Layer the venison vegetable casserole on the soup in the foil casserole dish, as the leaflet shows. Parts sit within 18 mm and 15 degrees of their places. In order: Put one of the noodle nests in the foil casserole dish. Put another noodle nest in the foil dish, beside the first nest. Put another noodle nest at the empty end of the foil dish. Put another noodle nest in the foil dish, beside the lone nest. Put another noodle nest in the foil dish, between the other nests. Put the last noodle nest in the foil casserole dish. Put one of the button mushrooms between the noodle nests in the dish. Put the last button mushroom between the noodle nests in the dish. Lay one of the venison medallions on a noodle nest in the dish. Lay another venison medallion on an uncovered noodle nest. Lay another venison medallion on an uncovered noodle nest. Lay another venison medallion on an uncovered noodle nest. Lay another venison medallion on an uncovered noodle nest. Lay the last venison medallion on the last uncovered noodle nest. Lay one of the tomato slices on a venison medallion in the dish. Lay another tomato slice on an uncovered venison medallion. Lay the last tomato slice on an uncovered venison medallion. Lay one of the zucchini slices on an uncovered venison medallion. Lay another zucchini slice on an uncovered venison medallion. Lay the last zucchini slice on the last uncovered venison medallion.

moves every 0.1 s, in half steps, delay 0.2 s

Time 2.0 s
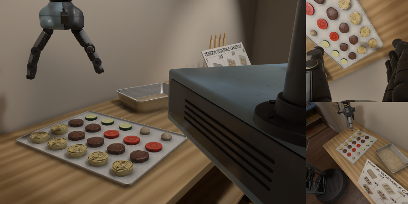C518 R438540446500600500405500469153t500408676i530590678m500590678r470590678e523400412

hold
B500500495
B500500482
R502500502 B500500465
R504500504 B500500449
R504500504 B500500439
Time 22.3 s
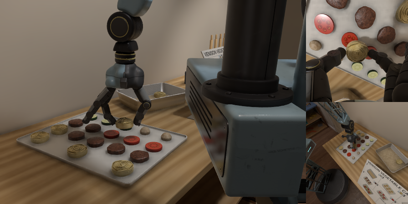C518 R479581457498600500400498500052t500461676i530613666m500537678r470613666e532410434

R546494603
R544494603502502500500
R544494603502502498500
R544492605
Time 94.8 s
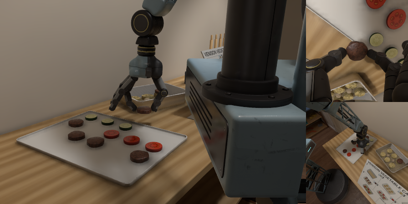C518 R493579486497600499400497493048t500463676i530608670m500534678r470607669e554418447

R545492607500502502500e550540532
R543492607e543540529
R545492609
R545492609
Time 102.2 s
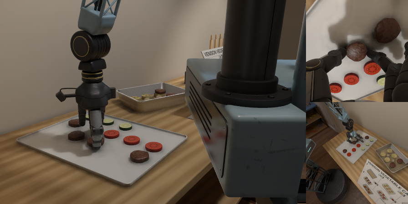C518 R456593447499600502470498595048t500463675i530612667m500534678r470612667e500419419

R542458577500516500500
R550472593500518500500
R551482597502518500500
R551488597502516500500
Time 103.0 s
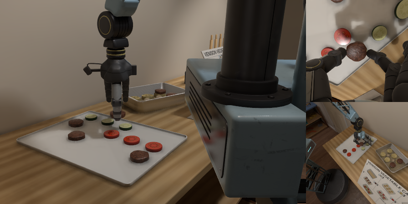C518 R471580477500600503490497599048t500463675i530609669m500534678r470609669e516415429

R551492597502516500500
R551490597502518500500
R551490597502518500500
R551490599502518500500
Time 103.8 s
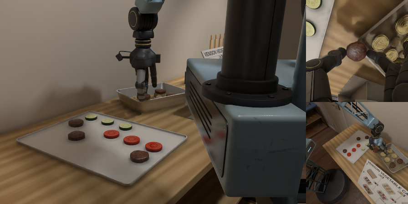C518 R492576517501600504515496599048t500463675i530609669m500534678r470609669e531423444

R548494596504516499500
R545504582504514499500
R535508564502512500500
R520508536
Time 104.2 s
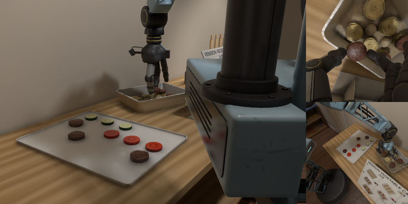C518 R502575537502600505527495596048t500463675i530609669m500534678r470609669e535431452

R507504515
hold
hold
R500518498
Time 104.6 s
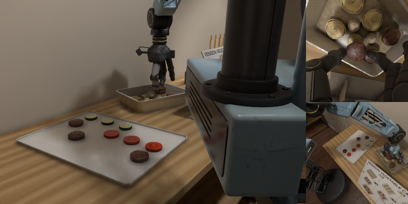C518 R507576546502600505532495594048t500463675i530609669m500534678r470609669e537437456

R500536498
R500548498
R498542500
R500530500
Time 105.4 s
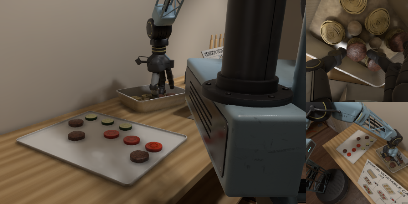C518 R507587546502600505532494594048t500463675i530609669m500534678r470609669e536443458

hold
R500500500t500502500m500497500
R502502500t500501500m500499500
Rt500499500m500501500
Rt500499500
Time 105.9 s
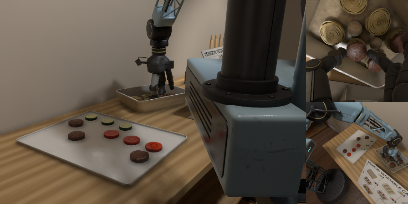C518 R507587546502600506532494594048t500463676i530609669m500534678r470609669e536444459

R500496500t500498500m500501500
R500486500t500498500m500501500
R500462498t500496500m500503500
R498438492500502500500t500499500i500504497m500502500r500504497
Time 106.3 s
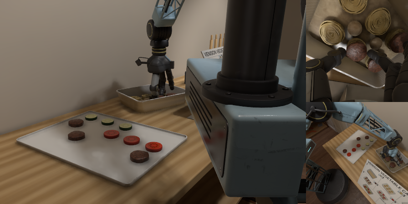C518 R507587546502600506532494594050t500462676i530609669m500535678r470609669e536444459

R496428464500508500500t500496500i500510493m500505500r500510493
R491432432498516500500t500494500i500512491m500506500r500512491
R486458403498520500500t500495500i500510492r500510492
R484484391498520500500i500506495r500506495
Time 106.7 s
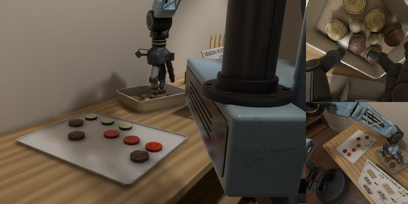C518 R507577543502600506534494594056t500459676i530613666m500538678r470613666e536435454

R484504385498518500500i500504497e481444451
R484510385498518500500r500502498e479452453
R486512384496520501500
R484514385496520501500r500501499
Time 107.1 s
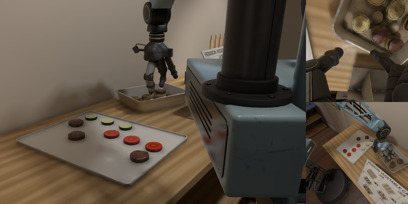C518 R503572522502600505547494588065t500455676i530624658m500543678r470623658e532420443

R482512385498518500500
R484514385498518498500r500501499
R484512385498518498500
R485514387498518500500
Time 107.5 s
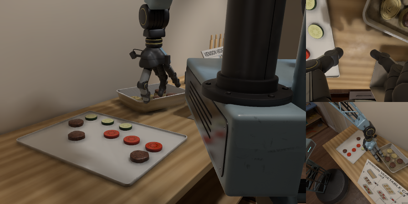C518 R501574502502600504557495582065t500455676i530625657m500543678r470624658e527412433

R484512385498518500500
R484512385498520500500
R484512385498520500500
R484514385498518500500
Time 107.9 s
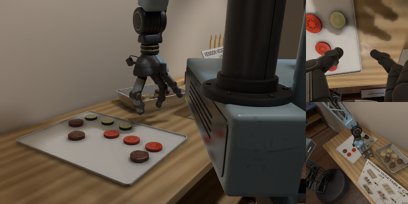C518 R497577475502600503569496573065t500455676i530625657m500543678r470625657e520407423

R484514385498518500500
R484514385498518500500
R485516387498518500500
R486520390498518502500
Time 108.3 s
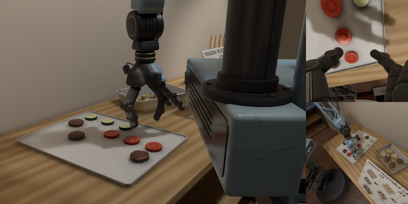C518 R494580451502600503578497562065t500455676i530625657m500543678r470625657e513403412

R488532408498516502500
R491540434498512500500
R495530466498508500500
hold
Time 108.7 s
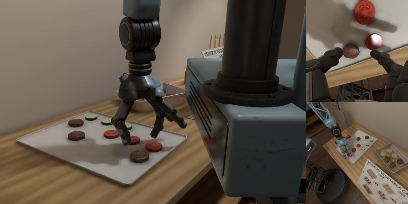C518 R492583432502600502585498553065t500455676i530625657m500543678r470625657e506403404

hold
hold
R500514498t500502500m500498500
R501526496t500505500m500495500
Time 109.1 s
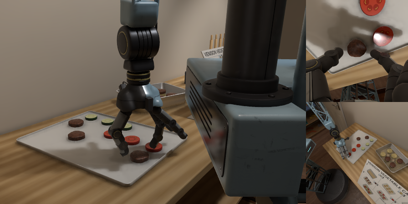C518 R491588425502600501587498549065t500455676i530625657m500543678r470625657e503406405

R502528498t500508500m500491500
R500520500t500511500m500489500
Rt500504500m500498499
Rt500503500i500498501m500495499r500497503
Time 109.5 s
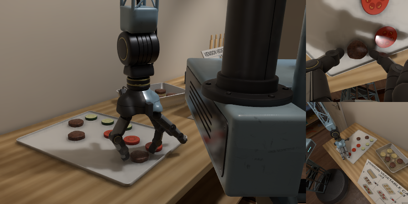C518 R491592425502600501587498549057t500458676i530625657m500538678r470625657e501409408

Ri500495504r500493506
Ri500494505m500494499r500493506
Rt500503499i500492506r500494505
R500496500i500492506r500494504
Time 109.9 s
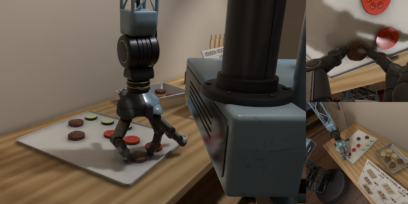C518 R491593425501600501587498549049t500462676i530623659m500535678r470624658e501410409

R500488502500498500500i500493505
R501468514500494500500i500494504r500496503
R503452530500492500500t500503500i500495503r500495503
R501448559500488498500
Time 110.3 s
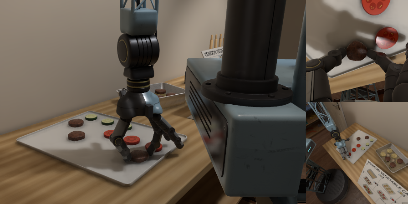C518 R491593425501600501587498549048t500463675i530614665m500534678r470614665e501409408

R501458586500484498500e536482513
R501472606500480498500e536496533
R504482610500480498500e530508542
R502488608502482500500e524514544
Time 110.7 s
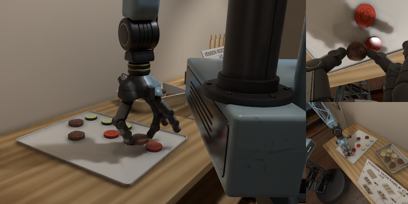C518 R491584433502600501583498555048t500463676i530608669m500534678r470609669e508403407

R500490609502482500500
R502492610502482500500
R502490610502480500500
R502490608502480500500
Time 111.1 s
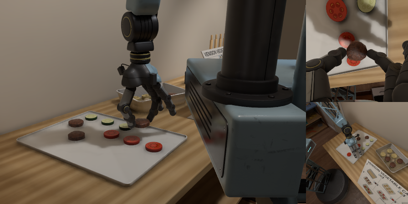C518 R491580458502600502574497567048t500463676i530608669m500534678r470608669e513406416

R502490608502482500500
R504492610502482500500
R504492610502482500500
R502490608502482500500
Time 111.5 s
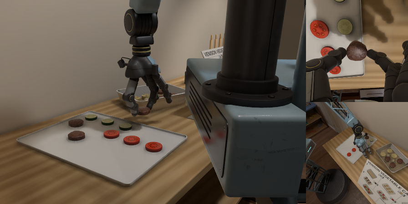C518 R491578481503600502564496577048t500463676i530608669m500534678r470608669e518410425

R502490608502482500500
R502490608502480500500
R502490610504480501500
R502492608504482501500
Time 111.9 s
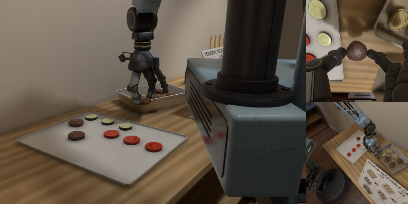C518 R492577503503600503553496585048t500463676i530608669m500534678r470608669e522418435

R503496606502482500500
R502504592502484500500
R502510573502488502500e519546539
R501508539502494502500e514526524
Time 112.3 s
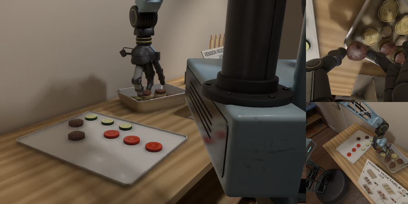C518 R492575525503600504541495591048t500463676i530608669m500534678r470608669e526427445

R501502514
hold
hold
hold
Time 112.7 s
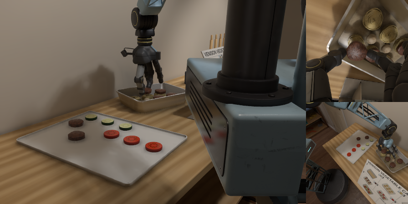C518 R492577535502600505536495593048t500463676i530608669m500534678r470608669e528434451

hold
R500518498
R498538498
R498548498
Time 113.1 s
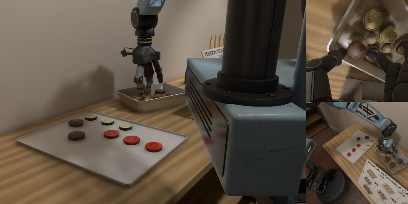C518 R492577535502600505536494593048t500463676i530608669m500534678r470608669e528433450

R498542500
R502528500
R502520500
hold
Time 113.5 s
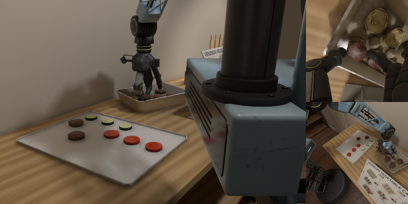C518 R492584535502600505536494593048t500463676i530608669m500534678r470608669e527439453

hold
hold
hold
R500502500m500496500
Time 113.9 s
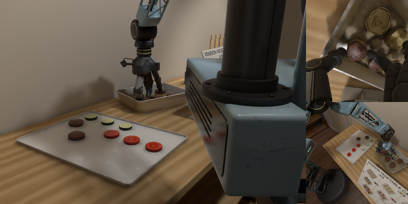C518 R492587535502600505536494593048t500463676i530608669m500534678r470608669e527440453

Rt500501500m500499500
Rt500499500m500501500
hold
R502496500t500498500m500501500
R502488500
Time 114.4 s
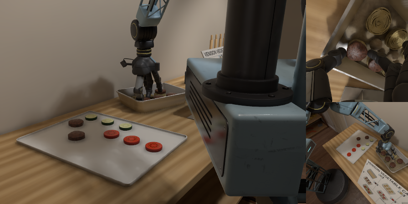C518 R492587535502600506536494593050t500462676i530608669m500535678r470608669e526440453

R500464500t500496500m500503500
R497442495t500499500i500504498m500502500r500504498
R482428473500504500500t500496500i500510493m500505500r500510493
R463434447498510500500t500495500i500512491m500506500r500511492
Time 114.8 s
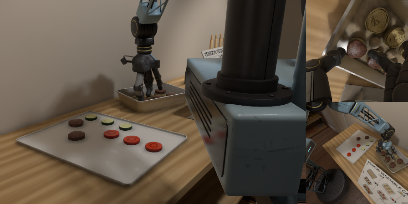C518 R492585535502600506536494593053t500460676i530608669m500536678r470608669e527438453

R446458424498514500500t500495500i500510492r500510492
R439486411498514500500i500507494r500507494
R438506407498512498500
R436512408498512498500i500503498
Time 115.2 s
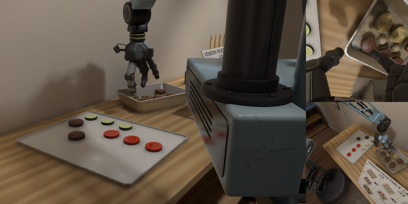C518 R484572523502600505543494590064t500456676i530621660m500543678r470621660e524427444

R436516408498514500500r500501499
R436518408498514500500r500501499
R436516408498514500500
R436516408498512500500
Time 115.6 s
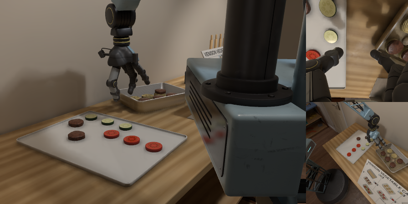C518 R473574507502600504550495586065t500455676i530625656m500543678r470624657e514423435

R436516408498512500500
R438516407498512500500
R436516408498514502500
R436516408498514502500
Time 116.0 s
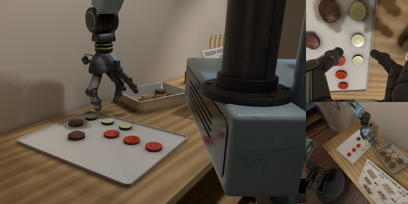C518 R458578486502600503559496581065t500455676i530625657m500543678r470624657e504421425

R439520409498514500500
R441526413498512500500e458510460
R451536429498510500500
R466540450498508502500
